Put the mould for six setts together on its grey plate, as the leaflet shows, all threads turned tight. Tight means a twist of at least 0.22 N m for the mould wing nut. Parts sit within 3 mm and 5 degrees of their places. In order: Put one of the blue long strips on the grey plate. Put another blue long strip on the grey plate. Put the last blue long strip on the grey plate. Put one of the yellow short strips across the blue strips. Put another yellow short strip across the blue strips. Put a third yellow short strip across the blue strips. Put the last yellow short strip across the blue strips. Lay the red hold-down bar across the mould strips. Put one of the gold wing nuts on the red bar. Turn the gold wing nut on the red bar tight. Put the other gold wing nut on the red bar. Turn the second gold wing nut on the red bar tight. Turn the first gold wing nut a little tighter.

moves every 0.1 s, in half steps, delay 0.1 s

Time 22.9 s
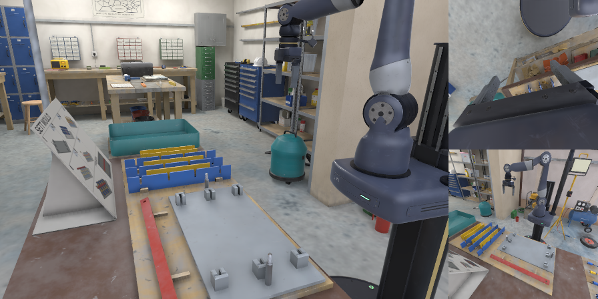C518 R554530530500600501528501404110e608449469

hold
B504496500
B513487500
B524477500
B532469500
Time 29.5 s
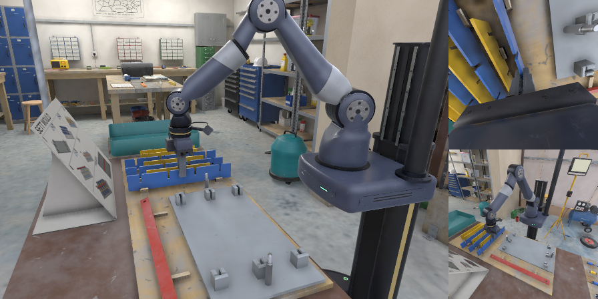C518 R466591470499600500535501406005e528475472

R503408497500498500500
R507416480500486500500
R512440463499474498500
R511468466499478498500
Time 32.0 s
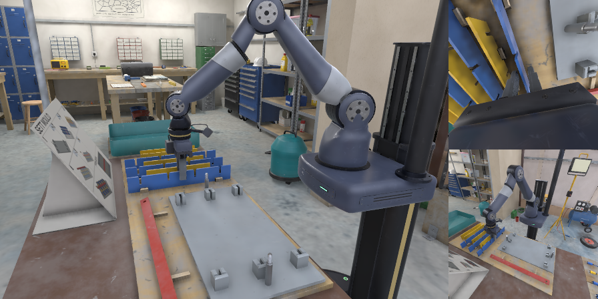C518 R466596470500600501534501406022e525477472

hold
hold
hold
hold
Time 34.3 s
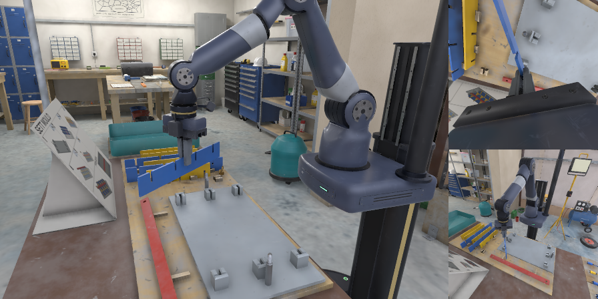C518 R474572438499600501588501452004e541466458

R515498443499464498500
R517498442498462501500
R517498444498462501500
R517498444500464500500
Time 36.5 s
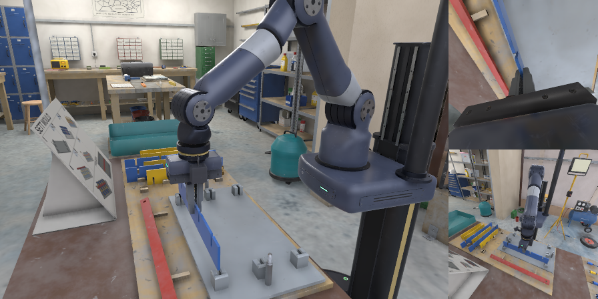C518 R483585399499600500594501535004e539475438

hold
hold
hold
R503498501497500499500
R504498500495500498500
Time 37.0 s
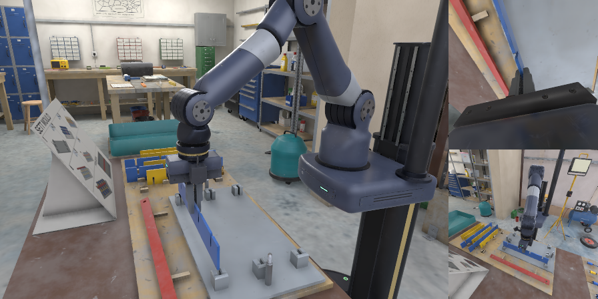C518 R483585400499600500594501535004e539475438

R503502503495500498500
R503508503
R501514504
R501516504
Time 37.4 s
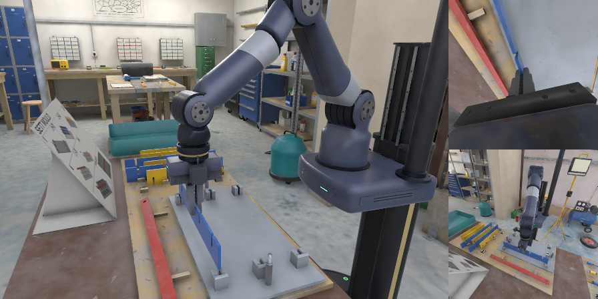C518 R483586400500600498594501535004e539475438

R501520502503500501500
R501522502
R503522501503500501500
R503520501503500501500
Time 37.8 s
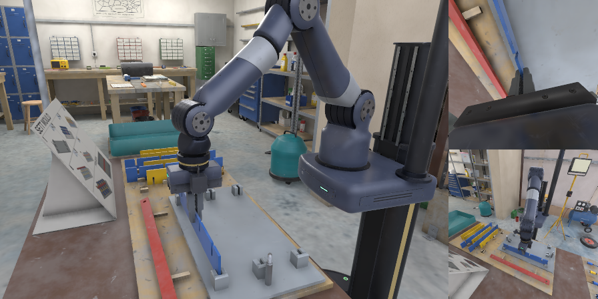C518 R483592400500600500594500535004e536478436

R501512502
hold
hold
R503498501500500500518
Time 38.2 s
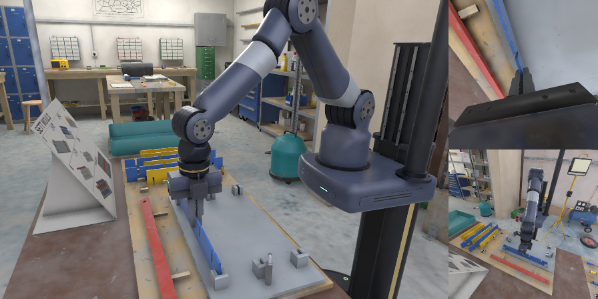C518 R483593400499600500594500535004e536479435

hold
hold
hold
hold
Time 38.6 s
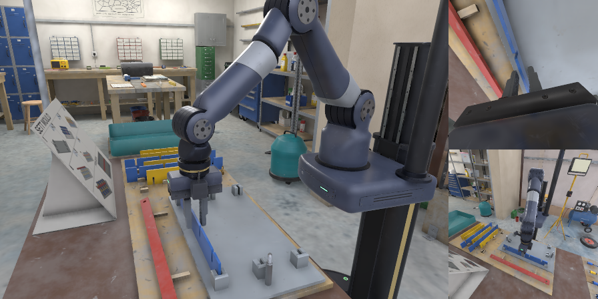C518 R483593400500600500594500535022e536479435

hold
R501476502
R500452504500502500500
R496434523500510500500
R489432543500520500500
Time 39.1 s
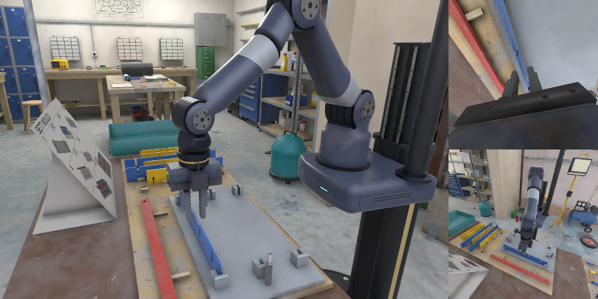C518 R483587400500600501594500533022e538477437

R483456562500530500500
R483486573500536500500
R481498578500538500500
R480498576500538500500
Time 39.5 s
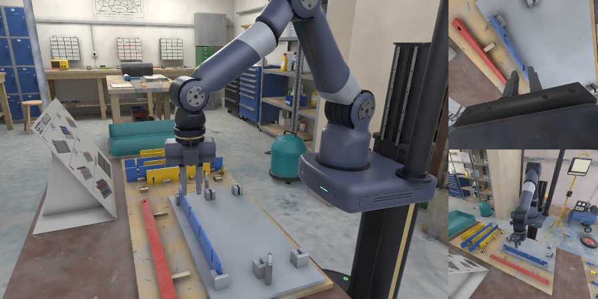C518 R480580414500600500599500511022e540471445

R478498577501538502500
R480498576501538502500
R480498576500538500500
R479500574500536500500
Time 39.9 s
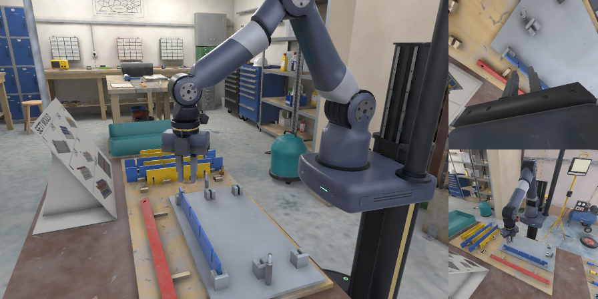C518 R474579432499600500598501478022e538469455

R480500576500538500500
R481498578500538500500
R482498575500538500500
R481500574500538500500
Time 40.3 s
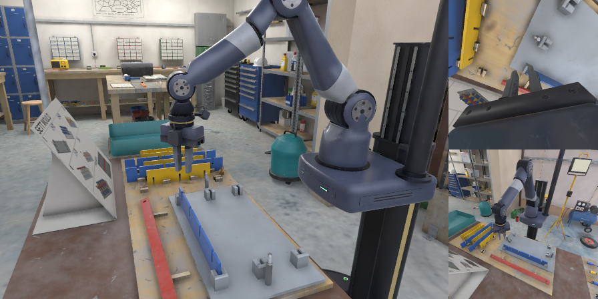C518 R470579447500600500589500455022e536469460

R479500574501538502500
R480498576501538502500
R480498576500538500500
R480498576500538500500
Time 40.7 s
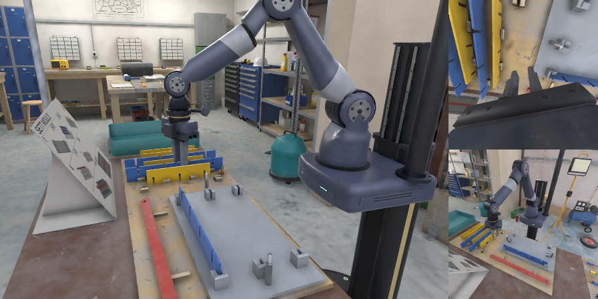C518 R465580466499600500569500428022e533470470

R481500574500536500500
R482500575500538500500
R480506576502538499500
R480514570502534499500
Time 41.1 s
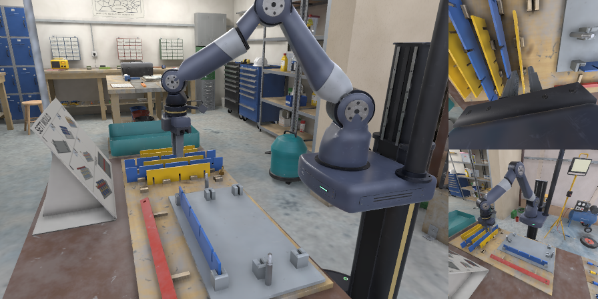C518 R462580480500600500550500413022e531472476

R487530550500526500500
R494538528501516502500
R500526511
R501508504
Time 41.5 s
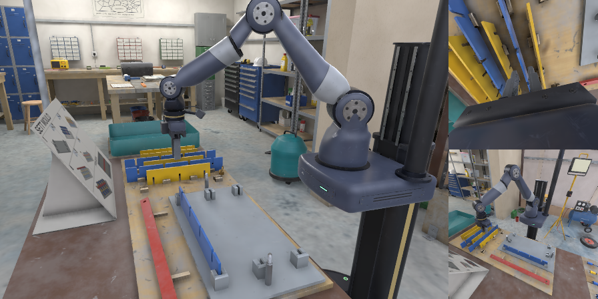C518 R459586489500600500534500406022e526477481

hold
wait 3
R501500497
hold
hold
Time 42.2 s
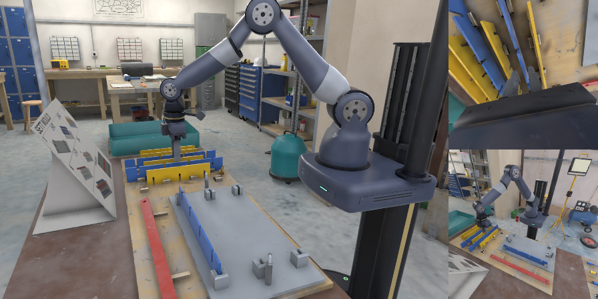C518 R459587489499600501535501406022e526477481

hold
R503514501
R503530501
R502538499
R502536499
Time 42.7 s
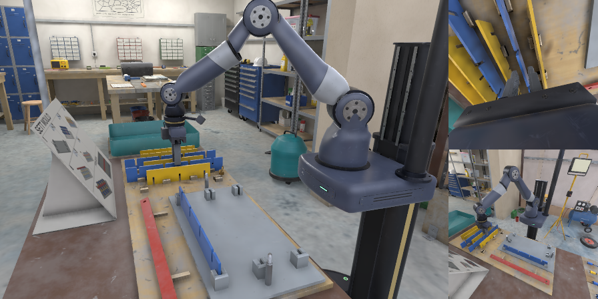C518 R459593489500600501535501406022e524480482

R502522499
hold
hold
R503498501500500500478
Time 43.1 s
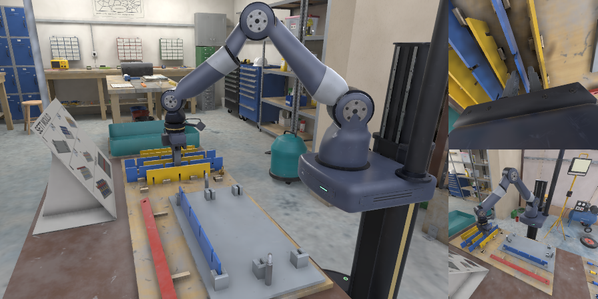C518 R459596489499600501535501406022e522481482

hold
hold
R500498500
hold
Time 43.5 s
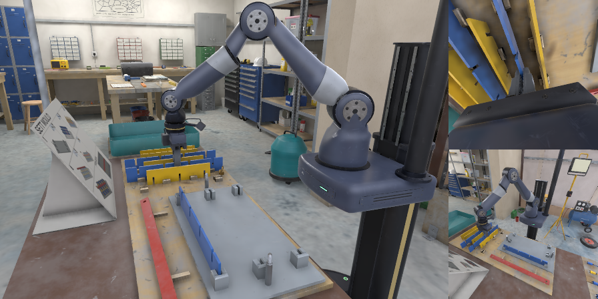C518 R459596489500600501535501406004e522481482

hold
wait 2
R503476501
R503452501
R502424499
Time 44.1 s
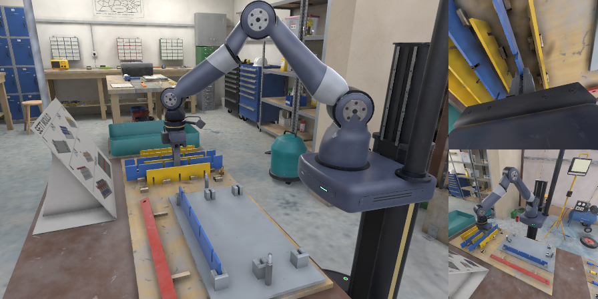C518 R459591489500600501535501406004e524479482

R504406494500498500500
R515412477500486500500
R527438458500474500500
R535464442500468500500
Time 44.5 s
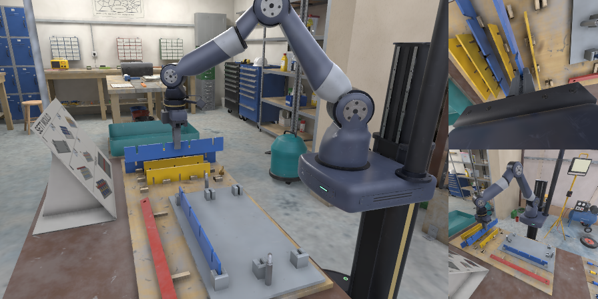C518 R462574484499600501544501410004e533470478

R538488436500466500500
R539498434500464500500
R539500434499462498500
R538498432497462499500
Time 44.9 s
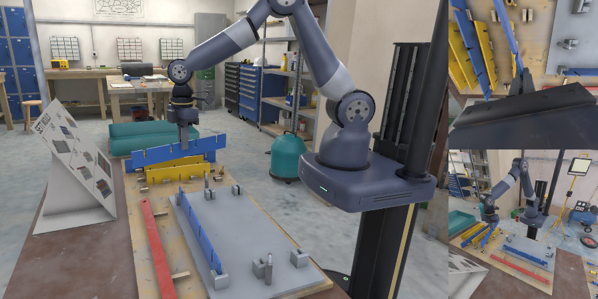C518 R469572470499600501566501425004e539465472

R539498434498464501500
R540498436500464500500
R539498434500464500500
R538498432500462500500
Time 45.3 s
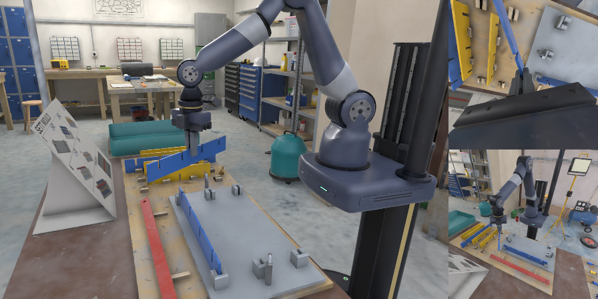C518 R476572457499600501583501444004e543463467

R537498434500462500500
R538498436500464500500
R538498436498464501500
R539498434497462499500
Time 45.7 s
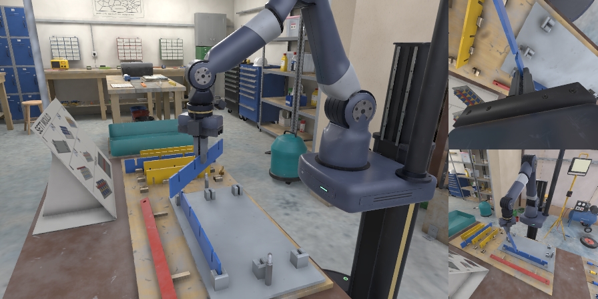C518 R485572440499600500596501472004e549461460

R539498434499464498500
R538498436500466500500
R538498436500464500500
R537498434500462500500
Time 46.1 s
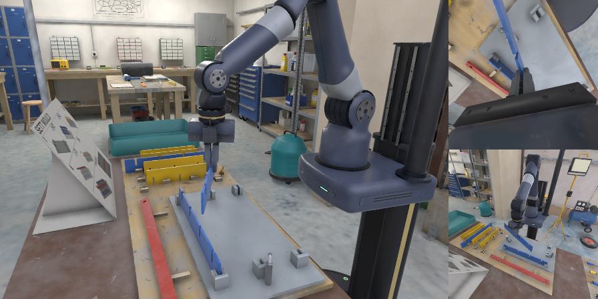C518 R492572427499600500600501496004e551460456

R537498434498462501500
R537502434498464501500
R537506439500466500500
R527526453500474500500
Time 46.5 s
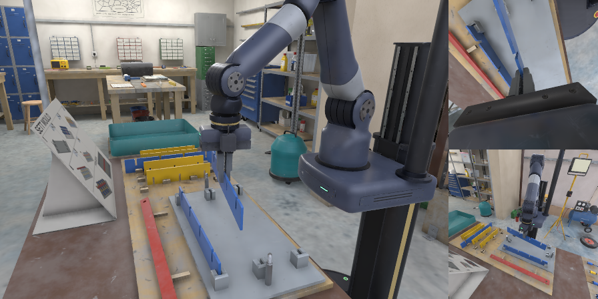C518 R500573413499600500597501524004e555460450

R517544472497482499500
R510550488
R505544496500498500500
R501526502
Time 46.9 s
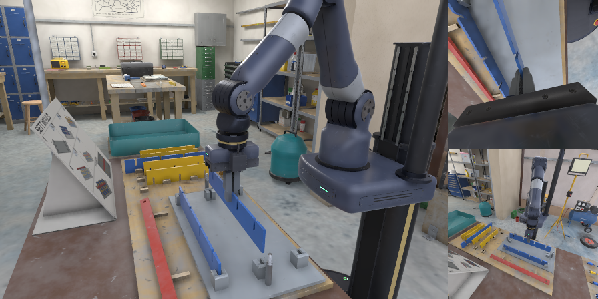C518 R503583407499600500594501535004e551464443

hold
hold
hold
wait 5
R500500504497500499500
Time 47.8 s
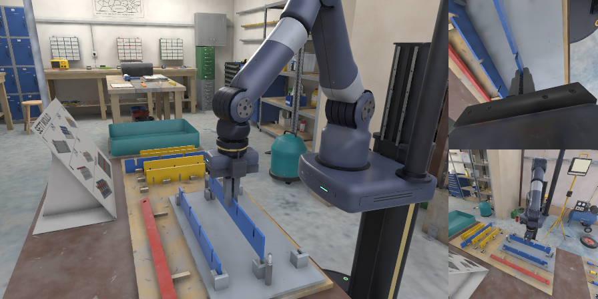C518 R503584407499600500594501535004e550465442

R500500504495500498500
R500506504
R501510504
R501514504
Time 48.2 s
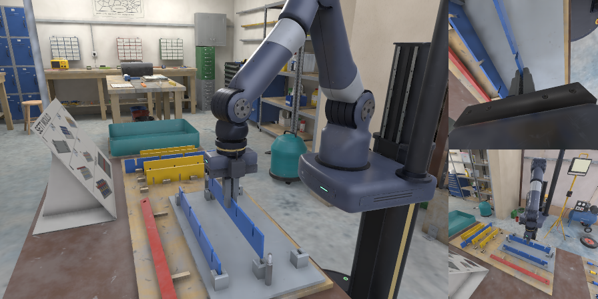C518 R503586407500600498594501535004e549465443

R501516504
R501520502
R500522500503500501500
R500522500
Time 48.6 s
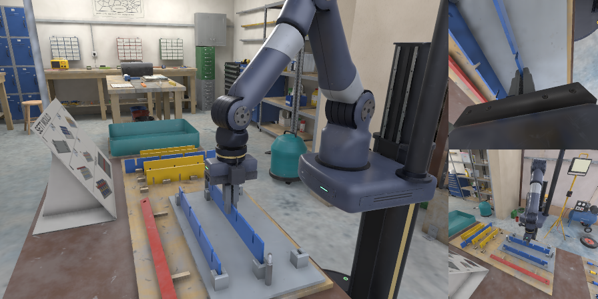C518 R503591407500600498594501535004e547468441

R503520501503500501500
R501512502
hold
hold
